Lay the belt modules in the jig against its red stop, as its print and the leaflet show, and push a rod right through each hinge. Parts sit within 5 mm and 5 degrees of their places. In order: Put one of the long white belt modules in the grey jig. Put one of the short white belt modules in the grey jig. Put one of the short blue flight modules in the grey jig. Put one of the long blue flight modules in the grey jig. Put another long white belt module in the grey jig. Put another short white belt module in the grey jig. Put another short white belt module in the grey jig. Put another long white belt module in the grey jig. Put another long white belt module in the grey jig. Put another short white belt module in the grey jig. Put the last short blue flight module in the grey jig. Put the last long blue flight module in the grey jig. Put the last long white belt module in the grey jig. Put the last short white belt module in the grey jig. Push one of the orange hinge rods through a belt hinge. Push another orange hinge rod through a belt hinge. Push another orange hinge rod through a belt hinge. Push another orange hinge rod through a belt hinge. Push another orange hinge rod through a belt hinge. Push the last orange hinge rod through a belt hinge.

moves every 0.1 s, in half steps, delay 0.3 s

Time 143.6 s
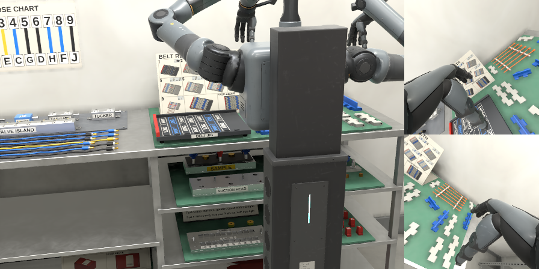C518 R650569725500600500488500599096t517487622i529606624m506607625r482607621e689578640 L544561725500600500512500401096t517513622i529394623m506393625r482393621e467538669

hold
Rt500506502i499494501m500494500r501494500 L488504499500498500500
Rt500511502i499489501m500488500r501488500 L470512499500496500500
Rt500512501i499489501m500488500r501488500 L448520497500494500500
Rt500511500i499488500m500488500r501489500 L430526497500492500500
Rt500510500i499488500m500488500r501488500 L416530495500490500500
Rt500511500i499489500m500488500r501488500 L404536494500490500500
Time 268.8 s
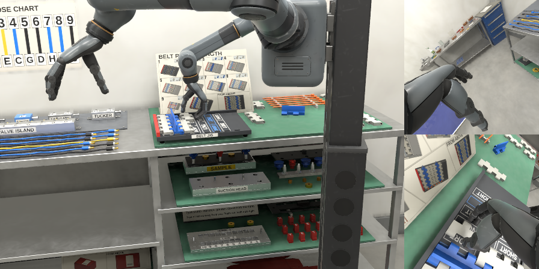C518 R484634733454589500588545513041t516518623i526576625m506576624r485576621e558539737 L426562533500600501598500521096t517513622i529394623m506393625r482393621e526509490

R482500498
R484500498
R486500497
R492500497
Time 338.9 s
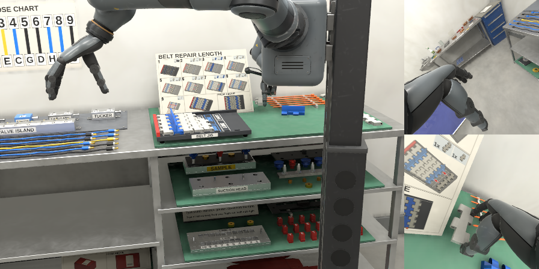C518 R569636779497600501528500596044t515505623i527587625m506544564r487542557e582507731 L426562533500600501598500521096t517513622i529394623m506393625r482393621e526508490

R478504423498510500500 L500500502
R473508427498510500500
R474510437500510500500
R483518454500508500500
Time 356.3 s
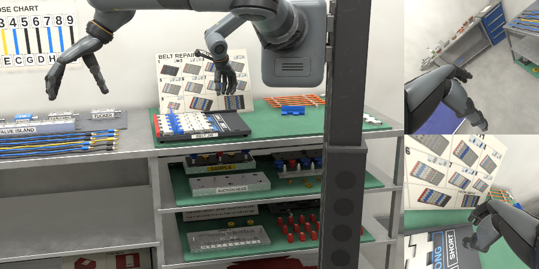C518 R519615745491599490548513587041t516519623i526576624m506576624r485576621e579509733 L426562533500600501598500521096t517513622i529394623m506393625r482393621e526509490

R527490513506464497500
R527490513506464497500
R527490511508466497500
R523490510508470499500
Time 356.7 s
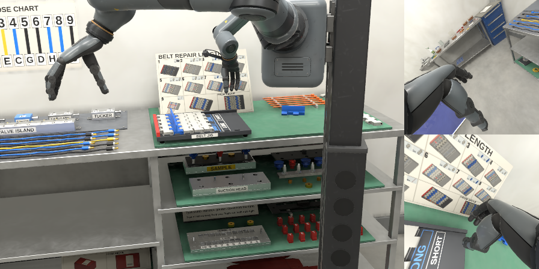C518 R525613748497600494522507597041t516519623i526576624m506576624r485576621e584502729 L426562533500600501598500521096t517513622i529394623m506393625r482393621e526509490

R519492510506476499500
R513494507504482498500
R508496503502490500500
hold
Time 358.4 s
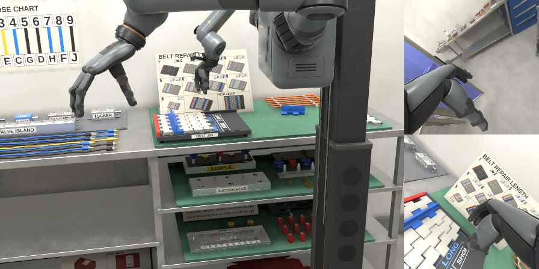C518 R495610734499600500466500594041t516519623i526576624m506576624r485576621e562493721 L451563495500600501589500546096t517513622i529394623m506393625r482393621e555509482

R502500504 L495500506 B493500501
B479500498
R506500503500500500500 B464500498
B452500499
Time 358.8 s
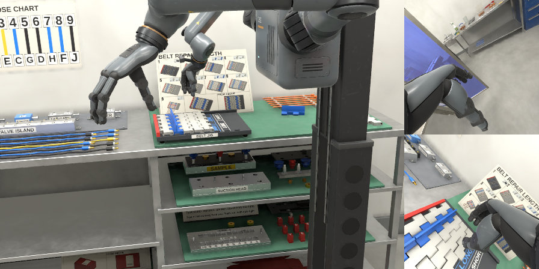C518 R486610727500600500458500591041t516519623i526576624m506576624r485576621e550493719 L460563486500600501585500553096t517513622i529394623m506393625r482393621e569509480

B446500499
B445500500
B450500500
B461500500
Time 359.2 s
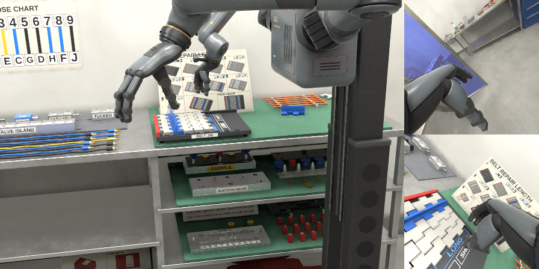C518 R499611730500600500459500591041t516519623i526576624m506576624r485576621e564493721 L472563489501600501585499553096t517513622i529394623m506393625r482393621e581509482

B476500500
R492502499 B490500499
B499500492
B501500479
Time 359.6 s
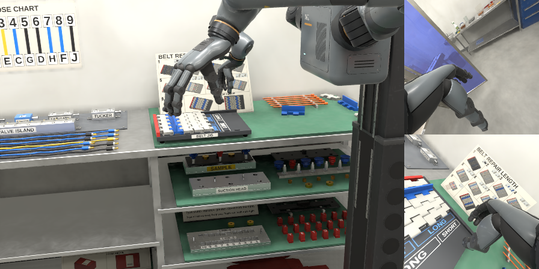C518 R523610734499600500459500591041t516519623i526576624m506576624r485576621e585493725 L496562493499600501585500553096t517513622i529394623m506393625r482393621e602509485

B501500462
R504500504 L502496504 B500500448
R507500507 L503494506 B500500438
L501496506 B500500432
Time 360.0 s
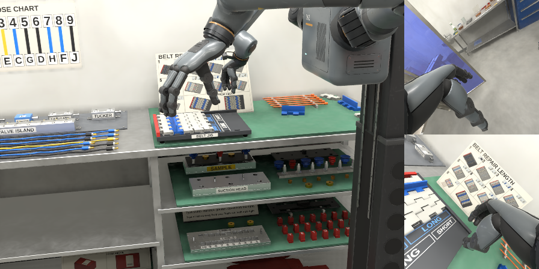C518 R528610737500600500462500593041t516519623i526576624m506576624r485576621e591493726 L491563497500600501587499549096t517513622i529394623m506393625r482393621e602509486

B500500429
R498500498 B500500428
B500500429
B500500435
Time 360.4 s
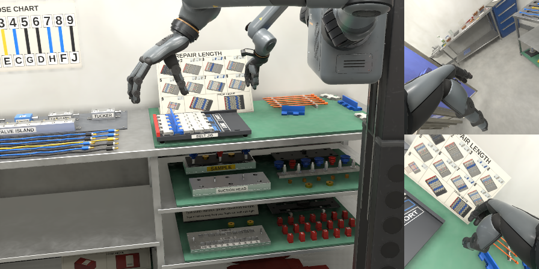C518 R550610750500600500478500598041t516519623i526576624m506576624r485576621e611493728 L475562520500600501594500535096t517513622i529394623m506393625r482393621e579509490

B500500444
B500500456
R498498498 B500500469
R496498498 L499502494 B500500484
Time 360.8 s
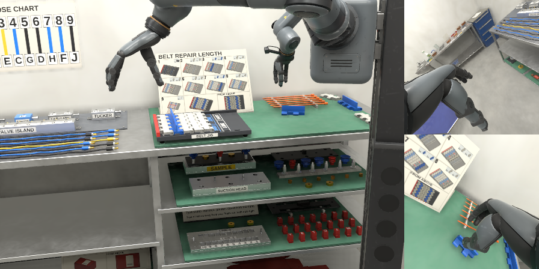C518 R584611761500600500501500600041t516519623i526576624m506576624r485576621e635493726 L457562555500600501599500512096t517513622i529394623m506393625r482393621e554509501

R494498497
hold
hold
hold
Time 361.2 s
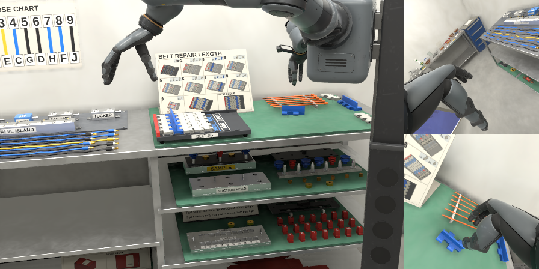C518 R596611763500600500509500600041t516519623i526576624m506576624r485576621e647493723 L452562568500600500600500504096t517513622i529394623m506393625r482393621e543509507

L502500500
hold
hold
hold
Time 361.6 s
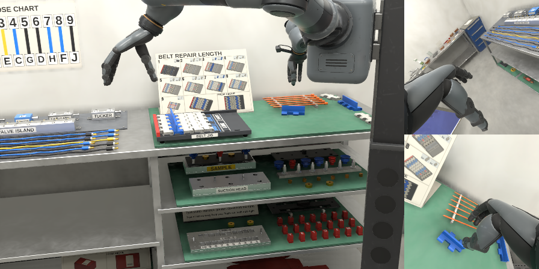C518 R595610763500600500509500600041t516519623i526576624m506576624r485576621e647493724 L453562567500600501600500504096t517513622i529394623m506393625r482393621e543509507

R500504500 L500504500
R500518500e500518500 L500518500e500518500
R500536500e500536500 L500536500e500536500
R500546500e500544500 L500546500e500544500
R500544500e500544500 L500544500e500542500
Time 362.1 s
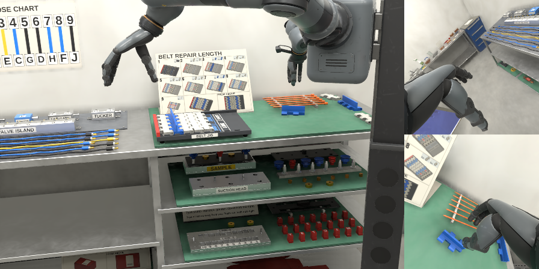C518 R595611763500600500509500600041t516519623i526576624m506576624r485576621e646493724 L453563567500600501600500504096t517513622i529394623m506393625r482393621e543509507

R500536500e502538496 L500536500e500542500
R500522500e502524496 L500522500e500530500
hold
hold
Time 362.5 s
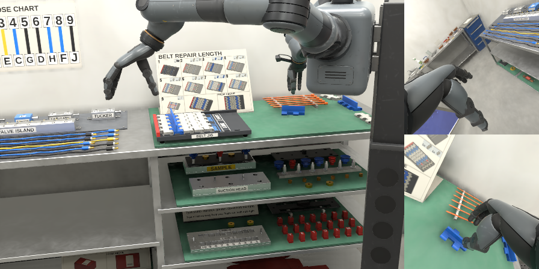C518 R595621763500600500509500600041t516519623i526576624m506576624r485576621e646502724 L453573567500600501600500504096t517513622i529394623m506393625r482393621e543517507

hold
hold
hold
R500520498t500505500i500495500m500495500r500494500
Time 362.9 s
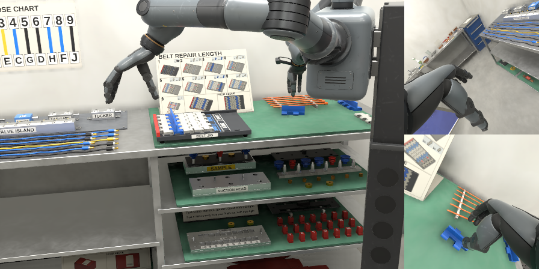C518 R595622763500600500509500600041t516519623i526576624m506576624r485576621e647505724 L453574567500600501600500504096t517513622i529394623m506393625r482393621e543521507

R500538498i499491500m500491500
R500546500i500496500m500496500r501494500
R498540502t500503500i500496500m500496500r500495500
R500524500t500503500i500497500m500497500
hold
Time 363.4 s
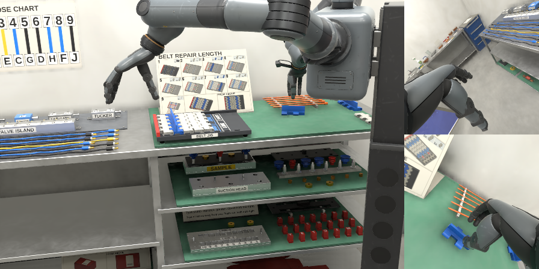C518 R595625763500600500509500600036t516521623i526573624m506573624r485573621e645508726 L453575567500600501600500504096t517513622i529394623m506393625r482393621e543521507

Rt500500501i500501500m500501500
Rt501504500i500498500m500499500
Rt500501500i500499500
Rt501505499i500497500
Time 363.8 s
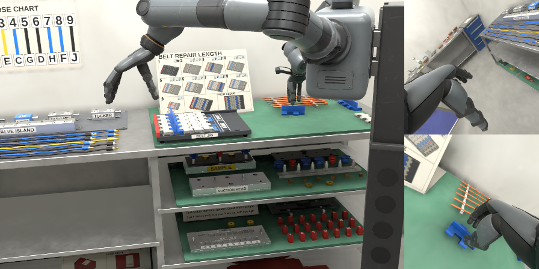C518 R595632763500600500509500600025t516525623i525567624m506567624r486567621e643512730 L453575567500600501600500504096t517513622i529394623m506393625r482393621e543521507

R502510502500498500500t500501500i500501500
R504528502i500501500
R506538503t500503500i500496500m500496500r500495500
R504536502t500501500i500499500m500500501
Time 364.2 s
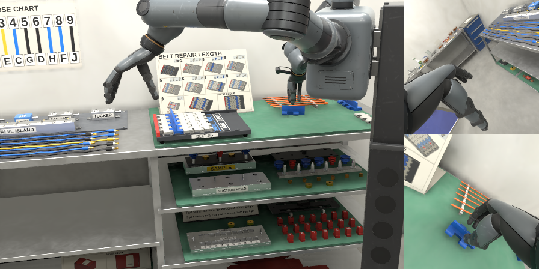C518 R595632763500600500509500600022t517527623i525566624m506566624r486567621e643512730 L453575567500600501600500504096t517513622i529394623m506393625r482393621e543521507

R500524502t500507498i500496499m500499499
R500512500t499500500i500499500m500501500
Rt500506499i500496499m500497499
Rt501511497i499493498m500496499
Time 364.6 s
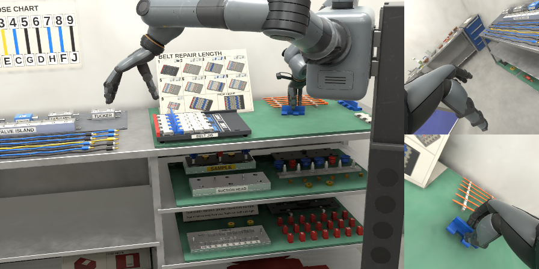C518 R596638763500600500508500600018t517529623i525564625m506564624r486565621e641516733 L453575567500600501600500504096t517513622i529394623m506393625r482393621e543521507

Rt500501501i500497501m500497501r501494500
Rt500499502i500499501m500497501
Rt500493502i500505501m500497501r501494500
Rm500495500r501494499
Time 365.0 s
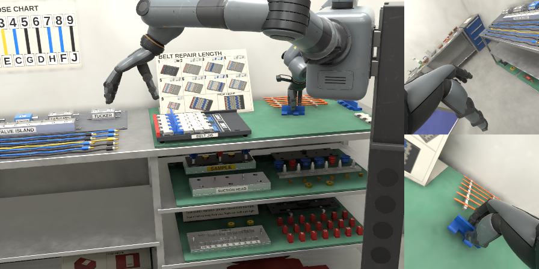C518 R596640763500600500508500600008t517536622i525560623m506562624r486562621e641517734 L453575567500600501600500504096t517513622i529394623m506393625r482393621e543521507

Rm500495500
Rm500495500r500496500
Rm500495500r500498500
Rt500508498i500496499m500499499r500502500
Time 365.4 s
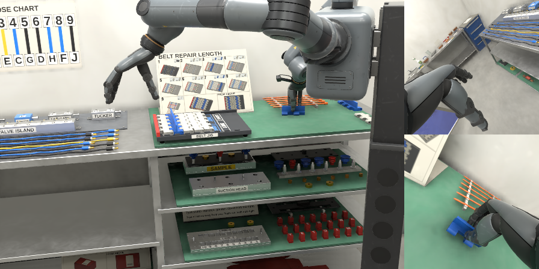C518 R596640763500600500508500600010t517533624i525561624m506559625r487556621e641517734 L453575567500600501600500504096t517513622i529394623m506393625r482393621e543521507

Rt500503500i500498500m500498500r500499500
Rt500505500i500496500m500498500
Rt500497501i500497501m500499500r500499500
Ri500496500m500500499
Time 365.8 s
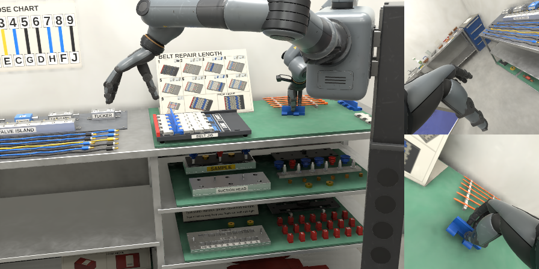C518 R596640763500600500508500600011t517531624i525564625m506553625r487552621e641517734 L453575567500600501600500504096t517513622i529394623m506393625r482393621e543521507

Ri500495500
Ri499494500
hold
Rt500506499i500498499r500497500
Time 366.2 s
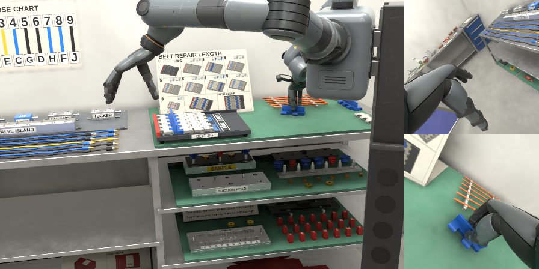C518 R596640763500600500508500600006t517534624i525559625m506553625r487551621e641517734 L453575567500600501600500504096t517513622i529394623m506393625r482393621e543521507

Rt501514496i500495497m500498499
Rt502520493i499492496m500496498
Rt502519493i499490495m500495497r500497498
Ri499489496m500494498r500496498
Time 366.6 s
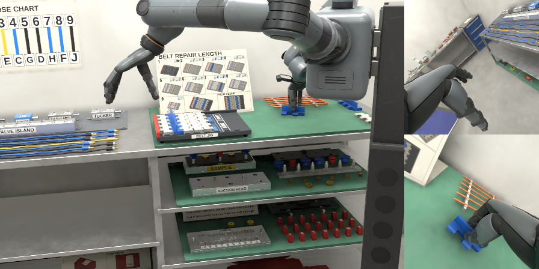C518 R596640763500600500508500600005t517532624i524554625m506553624r487551621e641517734 L453575567500600501600500504096t517513622i529394623m506393625r482393621e543521507

hold
Rr500498499
Rr500498499
hold
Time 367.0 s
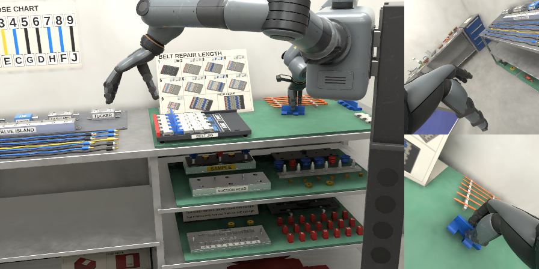C518 R596640763500600500508500600001t517536623i524555624m506552624r487549621e641517734 L453575567500600501600500504096t517513622i529394623m506393625r482393621e543521507

hold
R502498500
hold
hold
hold
